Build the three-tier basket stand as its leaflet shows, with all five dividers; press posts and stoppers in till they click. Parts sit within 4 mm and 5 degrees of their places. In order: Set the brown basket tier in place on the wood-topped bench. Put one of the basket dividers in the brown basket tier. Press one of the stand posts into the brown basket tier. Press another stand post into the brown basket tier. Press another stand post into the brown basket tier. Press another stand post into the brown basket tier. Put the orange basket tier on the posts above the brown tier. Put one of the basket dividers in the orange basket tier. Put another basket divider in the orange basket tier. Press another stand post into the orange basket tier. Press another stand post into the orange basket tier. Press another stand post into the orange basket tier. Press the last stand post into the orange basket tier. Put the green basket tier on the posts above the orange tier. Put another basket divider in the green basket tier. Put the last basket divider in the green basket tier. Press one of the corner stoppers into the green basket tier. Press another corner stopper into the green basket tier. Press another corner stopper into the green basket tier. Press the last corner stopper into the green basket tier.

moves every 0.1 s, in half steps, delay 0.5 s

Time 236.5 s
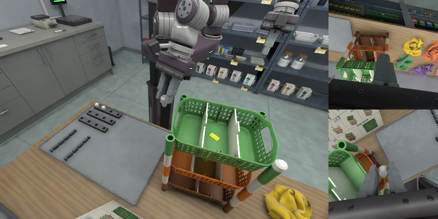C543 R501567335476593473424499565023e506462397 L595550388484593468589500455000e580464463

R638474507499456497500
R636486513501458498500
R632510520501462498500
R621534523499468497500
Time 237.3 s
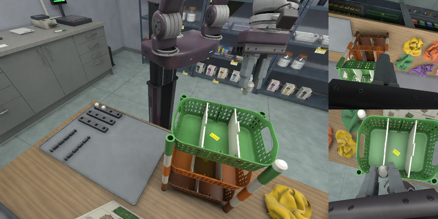C543 R558550331500594465400499498023e520463399 L595550388484593468589500455000e580464463

R500516504
hold
hold
hold
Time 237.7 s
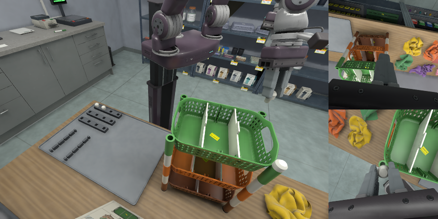C543 R578561334507594465402500481023e531469394 L595551388484593468589500455000e580464463

hold
hold
R497498501
R496498502
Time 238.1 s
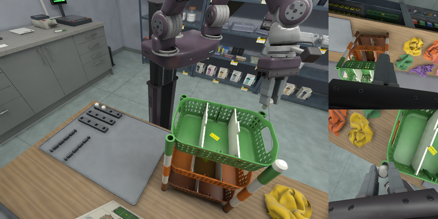C543 R578566334508593465402501480023e533470392 L595550388484593468589500455000e580464463

hold
hold
hold
R498500499
R498504496499500502500
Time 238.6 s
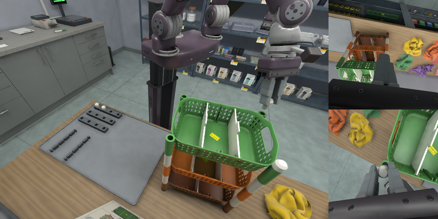C543 R578567334508594465402501480023e533471392 L595550388484593468589500455000e580464463

R499506495501500503500
R500506496
R500506496
R498506496
R498508499
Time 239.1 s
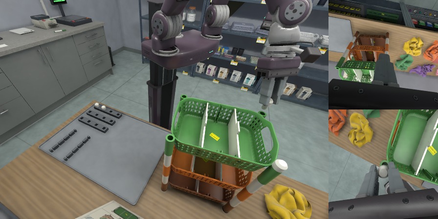C543 R578567334508594465402501480023e534471392 L595550388484593468589500455000e580464463

R499510502
R499510502
R499510502
R499508502
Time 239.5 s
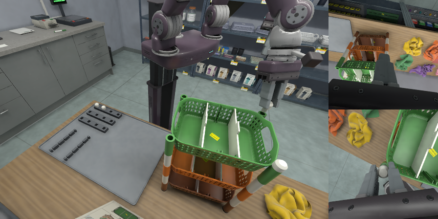C543 R578568332507594466402500480023e535472391 L595550388484593468589500455000e580464463

R499508502
R498510503
R498510503
R499508502
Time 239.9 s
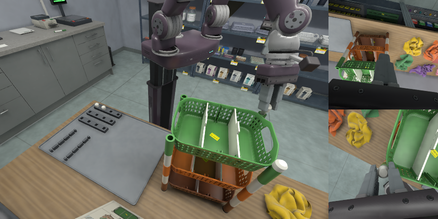C543 R578571332507594466402500480023e535473390 L595550388484593468589500455000e580464463

R499508502
R498510503
R498516503
R498520503
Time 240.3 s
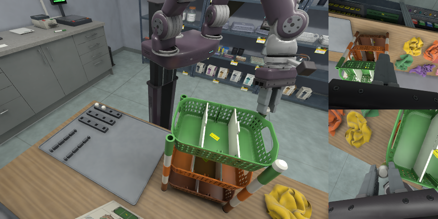C543 R578573332507594466402500480023e536474389 L595550388484593468589500455000e580464463

R498526503
R499530502
R500498500502500501500
hold
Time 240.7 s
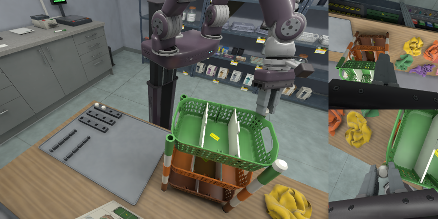C543 R578574332507593465402500480023e537475388 L595550388484593468589500455000e580464463

R501500498
hold
hold
hold
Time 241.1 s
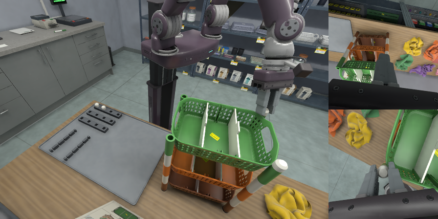C543 R578575332508593464402500480023e537475388 L594550388484593468589500455000e580464463

R496500502502500501518
hold
hold
hold
